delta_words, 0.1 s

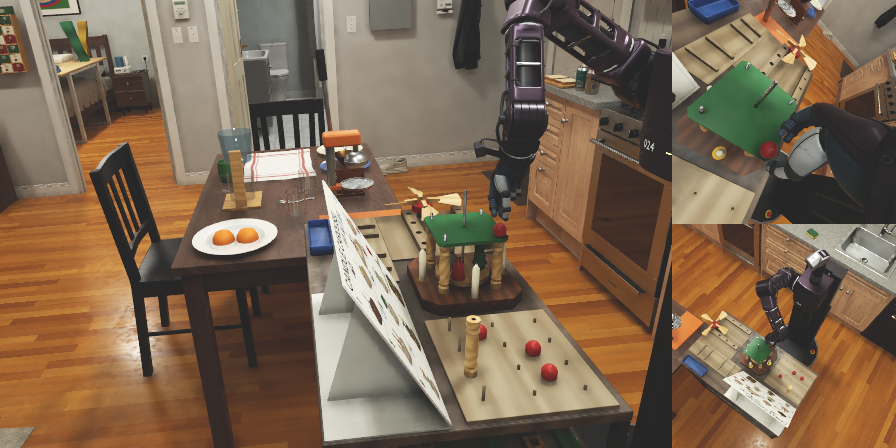R 302 425 973, -1 97 -25, 1 25 97, 34, tips 12 16 104, 20 63 105, 6 62 105, -8 34 55, -19 34 49. Base. Camera 617, -2 40 91, 100 5 0

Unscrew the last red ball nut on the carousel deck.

R down 11 tipaway 0t500499501i500501500m500500500r500500500l500500500 B500500500
